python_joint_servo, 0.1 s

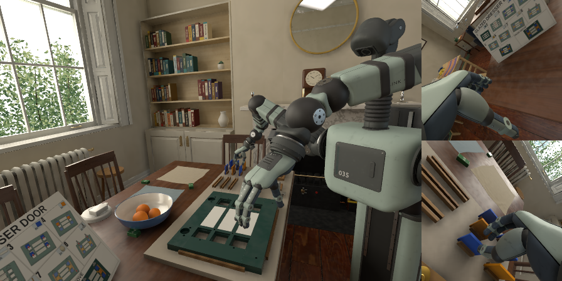R joints 151 54 -104 96 -62 7 -24, 103 -692 92, -1 0 -100, 65 -76 -1, 17, tips 13 24 105, 20 54 105, 6 54 105, -8 34 55. L joints 157 0 30 95 29 -25 3, 554 71 303, 0 0 -100, -100 0 0, 81, tips 13 10 103, 18 -89 104, 3 -89 105, -11 -90 102. Torso joints 643. Base. Camera 802 386 539, -42 -88 -23, -90 44 -6
right.servo_j([2.634, 0.941, -1.822, 1.677, -1.074, 0.115, -0.413])
right.gripper.move(0.017)
right.move_thumb(0.013, 0.024, 0.105)
right.move_index(0.020, 0.054, 0.105)
right.move_middle(0.006, 0.054, 0.105)
right.move_ring(-0.008, 0.034, 0.055)
left.servo_j([2.736, 0.004, 0.526, 1.658, 0.505, -0.444, 0.046])
left.gripper.move(0.081)
left.move_thumb(0.013, 0.010, 0.103)
left.move_index(0.018, -0.089, 0.104)
left.move_middle(0.003, -0.089, 0.105)
left.move_ring(-0.011, -0.090, 0.102)
torso.move(0.643)
base.move(0.000, 0.000, 0.000)

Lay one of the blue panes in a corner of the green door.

right.servo_j([2.631, 0.960, -1.803, 1.685, -1.056, 0.144, -0.426])
right.gripper.move(0.018)
right.move_middle(0.005, 0.054, 0.105)
left.servo_j([2.735, 0.003, 0.527, 1.658, 0.505, -0.444, 0.047])
